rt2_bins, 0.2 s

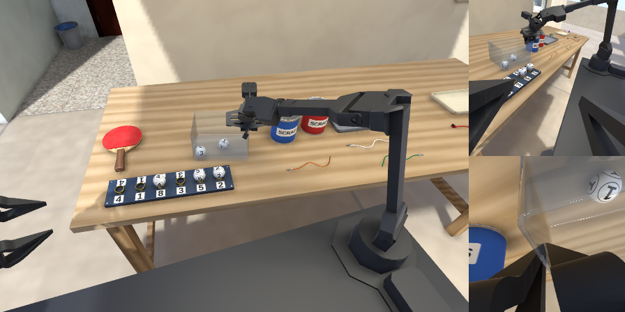R 541 -273 110, 55 -17 -82, 28 96 -1, 2. L 216 250 262, 31 -91 -28, -95 -30 -8, 66. Camera -129 -23 689, 67 -20 -71, -29 -96 0

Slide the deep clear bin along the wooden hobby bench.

0 118 118 128 128 127 118 255 128 128 128 128 128 128 0
